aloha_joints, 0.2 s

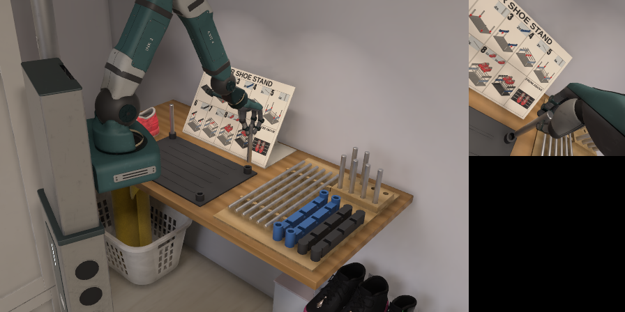R joints -9 22 134 -17 0, 519 92 172, 6 1 -100, 99 16 6, 5, tips 15 36 124, 25 56 126, 6 56 125. Torso joints 698. Base. Camera -290 -1240 929, 43 76 -48, 88 -48 2
[-0.165, 0.390, 2.333, -0.290, 0.008, 0.06, 0.015, 0.036, 0.124, 0.025, 0.056, 0.126, 0.006, 0.056, 0.125, 0.698, 0.000, 0.000, 0.000]

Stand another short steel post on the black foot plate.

[-0.177, 0.411, 2.341, -0.314, 0.015, 0.00, 0.017, 0.051, 0.119, 0.021, 0.043, 0.121, 0.006, 0.050, 0.122, 0.698, 0.000, 0.000, 0.000]
